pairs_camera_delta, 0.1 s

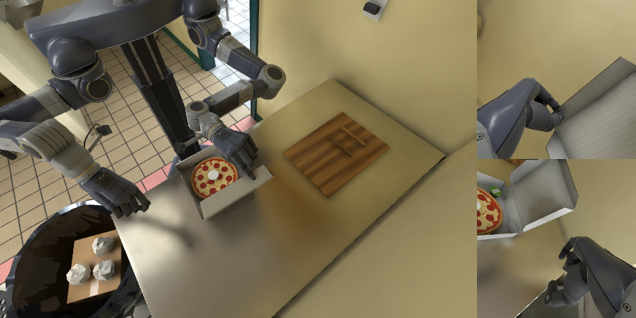R -283 127 573, -4 70 71, 94 27 -21, 29, tips 16 17 107, 16 77 108, 7 44 74, -10 40 66, -21 39 59. L 33 40 542, 63 76 15, -25 2 97, 0, tips 15 -39 124, 17 -49 125, 6 -45 62, -10 -43 55, -22 -42 51. Base. Camera 1666, -6 -50 -86

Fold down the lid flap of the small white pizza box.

R: position x=+0 y=+0 z=+0 grip=+1 thumb thumb_x=+0 thumb_y=-1 thumb_z=+0 index index_x=+0 index_y=+0 index_z=+0 middle middle_x=+0 middle_y=+0 middle_z=+0 ring ring_x=+0 ring_y=+0 ring_z=+0 little little_x=+0 little_y=+0 little_z=-1 | L: position x=-1 y=+1 z=+4 rotation rx=-7.6 ry=+4.5 rz=-2.2 grip=+1 thumb thumb_x=+3 thumb_y=-26 thumb_z=-12 index index_x=+5 index_y=+27 index_z=-14 middle middle_x=+0 middle_y=+0 middle_z=+0 ring ring_x=+0 ring_y=+0 ring_z=+0 little little_x=+1 little_y=+1 little_z=+1 | base forward=+0 left=+0 turn_left=+0.0
